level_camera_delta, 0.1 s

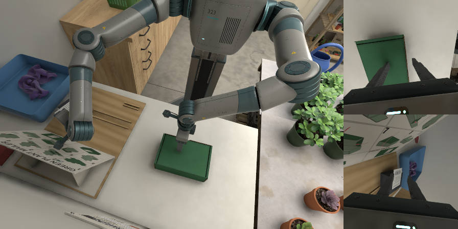R -460 710 404, -66 56 51, -44 -83 34, 48. L 88 780 335, 0 100 -1, 24 1 97, 81. Base. Camera 875, 5 85 53, 100 -5 0

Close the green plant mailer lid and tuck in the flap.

R497507502 L500498500501500500499 B500500500
